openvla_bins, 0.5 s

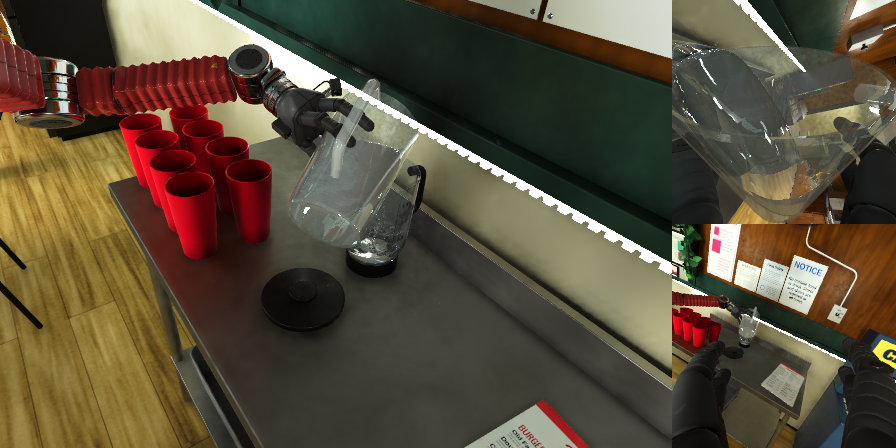R -251 133 9, 62 -40 68, 76 6 -65, 126, tips 18 -74 147, 18 74 147, -18 74 147, -18 -74 147. L 29 -98 718, 70 63 -35, -2 -47 -88, 119, tips 18 63 147, 18 -72 145, -18 -69 145, -18 61 148. Camera 638, 3 -80 -60

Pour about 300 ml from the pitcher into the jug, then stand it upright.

128 128 128 128 128 128 255 128 128 128 128 128 128 128 128 128 128 128 128 123 140 126 178 145 108 211 128 128 128 128 128 128 128 128 128 128 128 128
